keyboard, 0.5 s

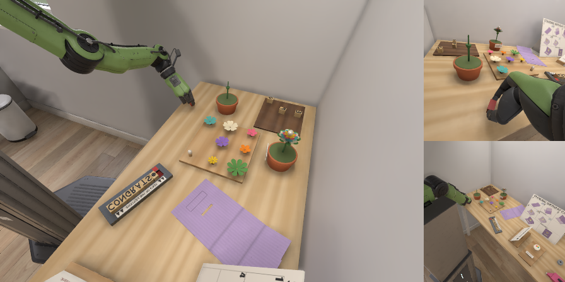R -96 532 726, 29 94 19, 51 2 -86, 11, tips 15 28 124, 15 65 125, 6 44 67, -10 41 58. Base. Camera 565, 0 74 67, 100 1 0

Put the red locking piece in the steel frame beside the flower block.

> r51 x11 middle 0 1 -1
